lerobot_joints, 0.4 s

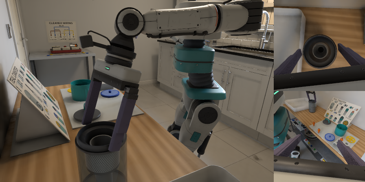R joints -14 58 44 124 -53 91 -43, 314 -261 335, 19 85 -48, 97 -24 -4, 128. L joints 69 97 -74 81 -97 69 30, 381 713 180, 25 24 -94, 69 -73 0, 128. Torso joints 387. Camera 260 1101 429, 8 -94 -34, -100 -9 1
{"right_j1.pos": -13.5, "right_j2.pos": 57.6, "right_j3.pos": 44.1, "right_j4.pos": 123.5, "right_j5.pos": -52.7, "right_j6.pos": 91.3, "right_j7.pos": -42.6, "right_grip.pos": 100, "left_j1.pos": 69.4, "left_j2.pos": 97.1, "left_j3.pos": -73.9, "left_j4.pos": 81.2, "left_j5.pos": -97.0, "left_j6.pos": 68.5, "left_j7.pos": 29.9, "left_grip.pos": 100, "t1.pos": 386.6}

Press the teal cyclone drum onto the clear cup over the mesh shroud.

{"right_j1.pos": -13.5, "right_j2.pos": 57.5, "right_j3.pos": 44.1, "right_j4.pos": 123.5, "right_j5.pos": -52.7, "right_j6.pos": 91.3, "right_j7.pos": -42.7, "right_grip.pos": 100, "left_j1.pos": 69.5, "left_j2.pos": 97.0, "left_j3.pos": -73.7, "left_j4.pos": 81.1, "left_j5.pos": -97.0, "left_j6.pos": 69.0, "left_j7.pos": 29.5, "left_grip.pos": 100, "t1.pos": 387.2}
